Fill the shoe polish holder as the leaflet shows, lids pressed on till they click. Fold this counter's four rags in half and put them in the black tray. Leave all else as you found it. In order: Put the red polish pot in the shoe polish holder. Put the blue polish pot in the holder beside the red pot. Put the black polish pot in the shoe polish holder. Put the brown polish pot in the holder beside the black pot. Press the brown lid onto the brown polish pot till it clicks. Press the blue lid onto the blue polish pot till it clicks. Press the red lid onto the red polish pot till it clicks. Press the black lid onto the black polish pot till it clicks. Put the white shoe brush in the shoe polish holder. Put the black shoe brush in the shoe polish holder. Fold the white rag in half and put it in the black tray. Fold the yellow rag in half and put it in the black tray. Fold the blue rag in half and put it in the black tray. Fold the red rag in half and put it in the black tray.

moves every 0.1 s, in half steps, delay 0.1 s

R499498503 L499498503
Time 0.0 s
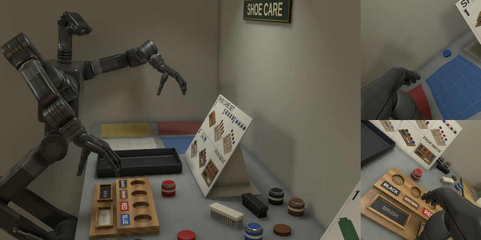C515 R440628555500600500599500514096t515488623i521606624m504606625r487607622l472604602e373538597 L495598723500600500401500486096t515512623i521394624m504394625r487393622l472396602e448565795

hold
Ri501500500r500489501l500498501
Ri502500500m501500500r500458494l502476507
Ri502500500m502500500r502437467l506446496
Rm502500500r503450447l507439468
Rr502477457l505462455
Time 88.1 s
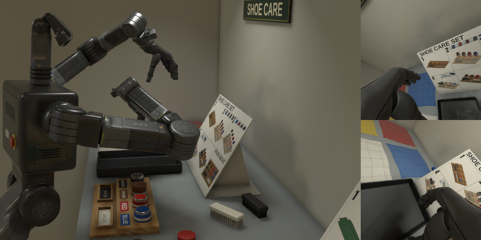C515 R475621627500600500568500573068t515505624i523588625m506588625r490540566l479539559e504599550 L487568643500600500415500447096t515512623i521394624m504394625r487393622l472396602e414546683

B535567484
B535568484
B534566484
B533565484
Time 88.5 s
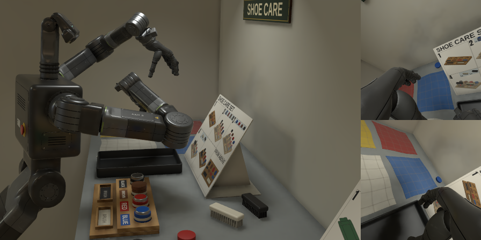C515 R475621658500600500572500569068t515505624i523588625m506588625r490540566l479539559e499599583 L488568673500600500413500451096t515512623i521394624m504394625r487393622l472396602e418546721

B532562485
B530560486
B529557487
B527552487
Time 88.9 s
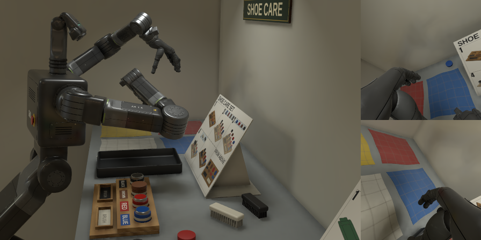C515 R476621680500600500575500566068t515505624i523588625m506588625r490540566l479539559e498599601 L490568695500600500411500455096t515512623i521394624m504394625r487393622l472396602e421546742

B526549488
B523545489
B520540491
B517535492
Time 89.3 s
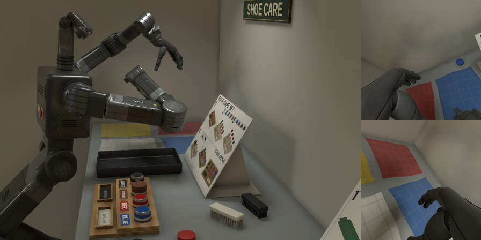C515 R478621701500600500577500564068t515505624i523588625m506588625r490540566l479539559e497599621 L492568715500600500409500458096t515512623i521394624m504394625r487393622l472396602e425546764

B515530493
B512524494
B509518495
B506512497
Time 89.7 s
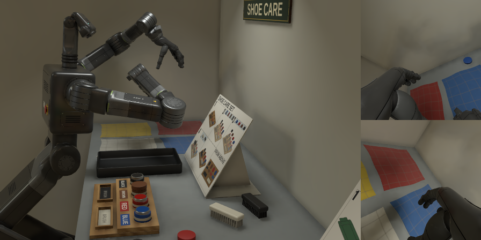C515 R479621713500600500578500562068t515505624i523588625m506588625r490540566l479539559e496599633 L493568728500600500408500460096t515512623i521394624m504394625r487393622l472396602e427546778

B503506499
hold
hold
R506500495500504500500e502494495
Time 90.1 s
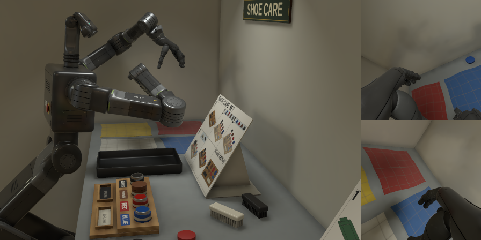C515 R479621716500600500579500562068t515505624i523588625m506588625r490540566l479539559e496599636 L494568730500600500408500460096t515512623i521394624m504394625r487393622l472396602e428546781

R516504496500510500500e503486489
R532510492500520500500e504478482
R544514489500528500500e504472478
R553514484500532500500e505472475
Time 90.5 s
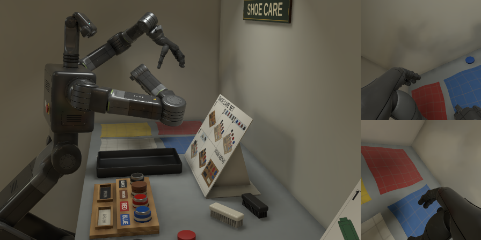C515 R482622715500600500582500557068t515505624i523588625m506588625r490540566l479539559e497597634 L494568730500600500408500460096t515512623i521394624m504394625r487393622l472396602e428546781

R556516482500534500500e502484481
R558516481500536500500
R558516481499536498500
R559518483499536498500
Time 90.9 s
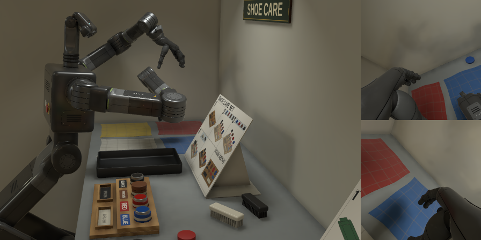C515 R493625712500600500593500537068t515505624i523588625m506588625r490540566l479539559e497594630 L494568730500600500408500460096t515512623i521394624m504394625r487393622l472396602e428546781

R557518484500536500500e502494495
R557516484500536500500e503480494
R556514482501536497500e503484496
R556516482501536497500e500498500
